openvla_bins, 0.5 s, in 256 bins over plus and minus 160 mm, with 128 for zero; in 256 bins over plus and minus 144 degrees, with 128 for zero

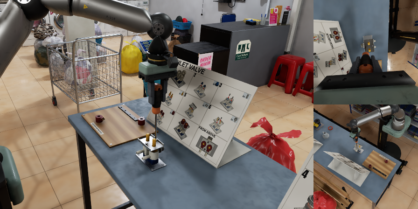R 1 -18 877, -3 90 43, -85 20 -49, 32. Base. Camera 582, 3 -90 -43

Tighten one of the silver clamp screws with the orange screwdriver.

127 127 129 126 179 152 61 128 128 128
